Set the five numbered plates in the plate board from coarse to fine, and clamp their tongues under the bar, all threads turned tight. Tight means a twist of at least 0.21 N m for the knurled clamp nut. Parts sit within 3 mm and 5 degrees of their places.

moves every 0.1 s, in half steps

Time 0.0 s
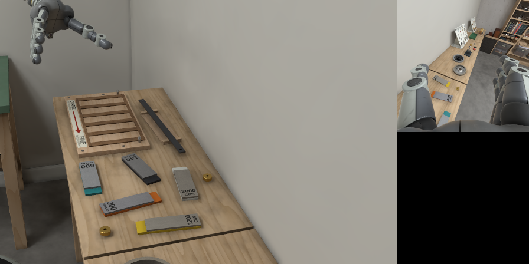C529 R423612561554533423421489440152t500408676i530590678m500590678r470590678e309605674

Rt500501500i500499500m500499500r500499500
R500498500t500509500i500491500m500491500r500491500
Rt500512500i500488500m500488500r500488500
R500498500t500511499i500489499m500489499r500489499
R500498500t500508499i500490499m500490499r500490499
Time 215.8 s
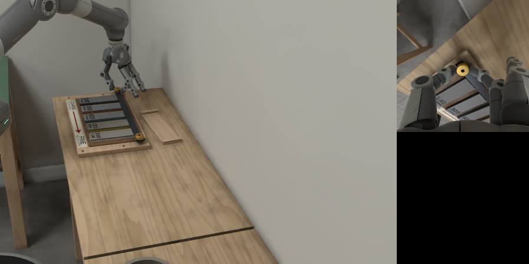C529 R423717739500600500593500463029t500472675i530603673m500525678r470600674e374612661

Rt500497500i500501499m500503500r500503498
Rt500498500i500507495r500508495
Ri500515490m500502500r500514491
Rt500499500i500515489r500515490
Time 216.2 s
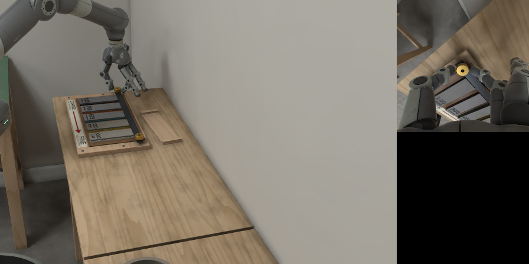C529 R423717739500600500593500463034t500470675i530613667m500528678r470610668e374612661

Ri500513490r500515489
Ri500506495r500511492
Ri500509492r500507494
R500492500t500492500m500507500
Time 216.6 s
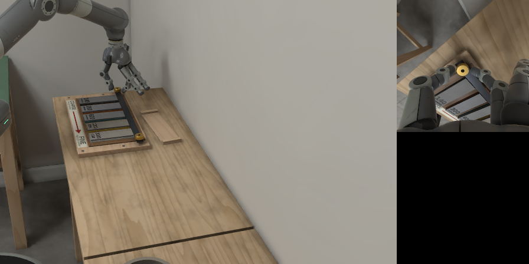C529 R423717739500600500593500463035t500470675i530620661m500528678r470623659e374612661

R500480500i500505496r500502498
R499462498502500499500i500505496m500506500
R496446493505500497500r500504496
R491436486510500492500i500501499
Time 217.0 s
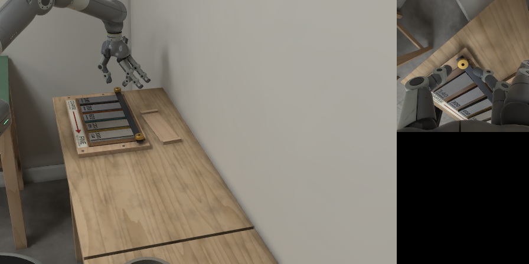C529 R423707739502600503593499463049t500463675i530624658m500535678r470622659e372607658

R487432478520500486500i500501499
R482432473524500483500r500504496
R480436471526500484500
R482446473524500483500
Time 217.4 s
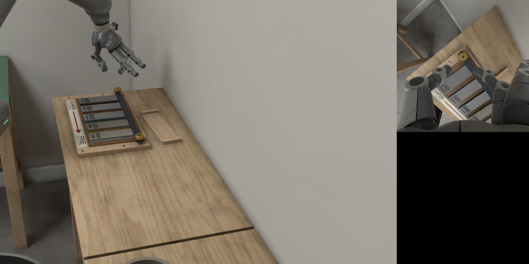C529 R419694734513597520593495463049t500462675i530623658m500535678r470622660e363586644

R487460478520500486500
R489472485514500491500
R496486491
hold
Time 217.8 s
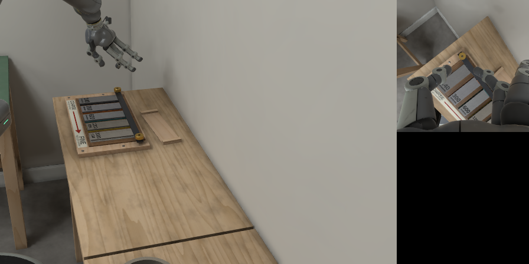C529 R417688731520593530592492462049t500462675i530623658m500535678r470622660e357578635

R500500500500500500500
hold
hold
hold
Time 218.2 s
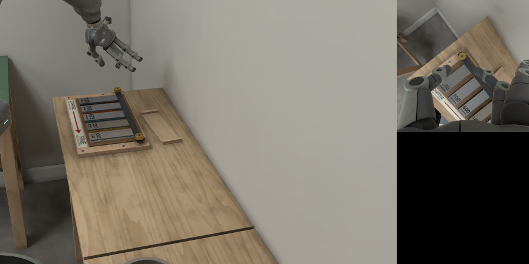C529 R417688731521593530592492462049t500462675i530623658m500535678r470622660e357578635

hold
hold
hold
hold
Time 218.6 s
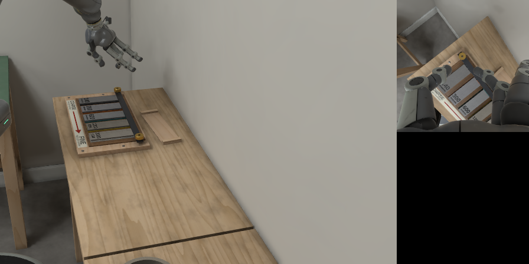C529 R417688731520593530592492462049t500462675i530623658m500535678r470622660e357578635

hold
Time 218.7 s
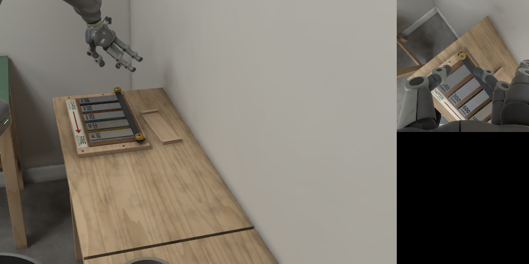C529 R417688731520593530592492462049t500462675i530623658m500535678r470622660e357578635

hold
hold
hold
hold
hold
R500500500
done
